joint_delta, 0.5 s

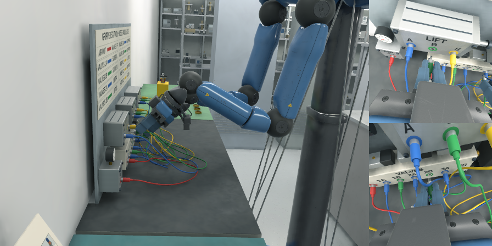R joints -33 10 93 -26 -65 37, 588 12 111, 71 0 -70, -1 -100 0, 11. L joints -2 4 114 -2 -74 2, 598 200 187, 70 0 -71, 0 -100 0, 11. Torso joints 782. Base. Camera 509 1245 529, -5 -96 -29, -100 4 5

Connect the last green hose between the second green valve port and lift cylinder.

R514523400493578520489 L502514485504500498489 B500500500
